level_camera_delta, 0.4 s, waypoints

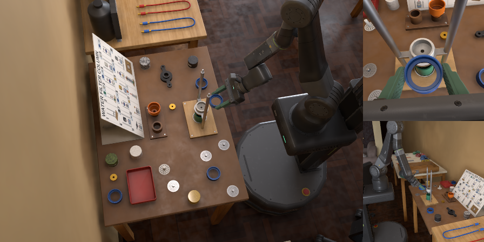R 193 1341 739, -72 68 -14, -19 0 98, 59. Base. Camera 1499, 3 90 43, 100 -3 0

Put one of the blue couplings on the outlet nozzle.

R463500493500500500489 B500500500
